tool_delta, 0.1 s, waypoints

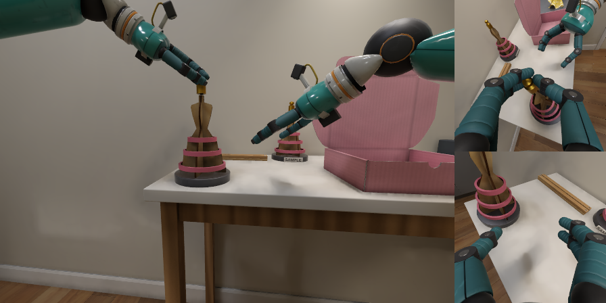R 101 20 425, -58 53 62, 66 -14 73, 89, tips 0 -54 146, 12 52 147, -12 53 146. L -61 -104 445, 79 53 31, 13 34 -93, 4, tips 0 12 145, 12 -2 145, -12 -16 147. Base. Head 8 8. Camera 131, 0 14 99, 100 0 0

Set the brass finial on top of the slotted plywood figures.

R500500500500500500501t500500500i500500500m500500500 L496502502501501500496t500495498i500500500m500506498 B500501500 E495500
